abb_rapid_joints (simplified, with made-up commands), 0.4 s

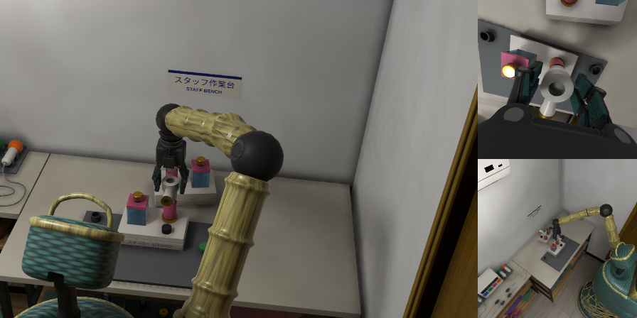R joints 148 17 28 95 -31 -65 35, 759 -143 195, 0 0 -100, -7 -100 0, 62. Torso joints 442. Camera -860 -258 1481, 81 -4 -59, 0 -100 7
MoveAbsJ [148.0,17.0,27.7,94.7,-31.1,-65.1,34.9], v10, fine, tool0;
g_MoveTo 61.9;
Set_torso [442.1];

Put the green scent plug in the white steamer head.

MoveAbsJ [148.6,17.3,28.5,93.9,-31.1,-66.9,34.9], v10, fine, tool0;
g_MoveTo 61.6;
Set_torso [442.9];
